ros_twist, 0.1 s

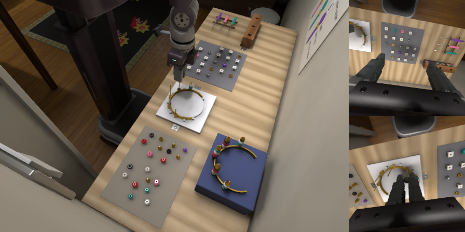R 327 -109 880, 0 0 -100, 0 100 0, 14. L 345 137 1062, 0 0 -100, 0 100 0, 94. Base. Camera 518 -566 1398, -22 49 -84, 90 44 3

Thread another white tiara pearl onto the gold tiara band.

right_twist: {linear: {x: -0.005, y: 0.004, z: -0.036}, angular: {x: 0.00, y: 0.00, z: 0.00}}
right_gripper: {position: 0.008}
left_twist: {linear: {x: 0.000, y: 0.000, z: 0.000}, angular: {x: 0.00, y: 0.00, z: 0.00}}
left_gripper: {position: 0.094}
cmd_vel: {linear: {x: 0.000, y: 0.000}, angular: {z: 0.00}}
